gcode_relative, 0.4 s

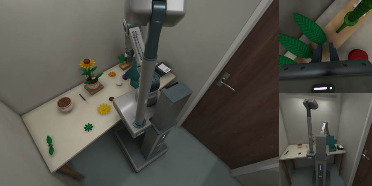R 603 -185 59, 35 -23 -91, -50 -87 2, 18. Base. Camera -379 415 1019, 48 -38 -79, -54 -84 8

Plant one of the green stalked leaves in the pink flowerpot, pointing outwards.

G91 G1 X-0.2 Y0.0 Z-0.4 A-0.4 B-0.3 C0.0 S4.1
